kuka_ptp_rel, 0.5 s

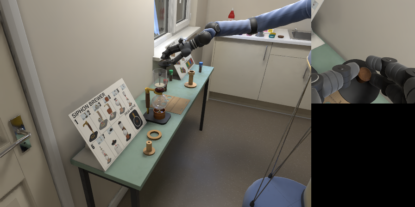R joints 59 38 -72 108 -28 -52 156, 919 -19 312, 80 29 -52, 52 -77 36, 11, tips 0 -17 177, 15 13 176, -15 20 178. Torso joints 819. Base. Camera 424 1225 775, 36 -79 -50, -91 -41 0

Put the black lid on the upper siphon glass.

PTP_REL {A1 -1.01, A2 -8.13, A3 7.54, A4 0.69, A5 -10.89, A6 0.07, A7 1.12}
GRIP(0.0)
SET_thumb({thumb_x 0.0, thumb_y -2.4, thumb_z 0.1})
SET_index({index_x 0.0, index_y 1.0, index_z 0.2})
SET_middle({middle_x 0.0, middle_y 3.3, middle_z 0.1})
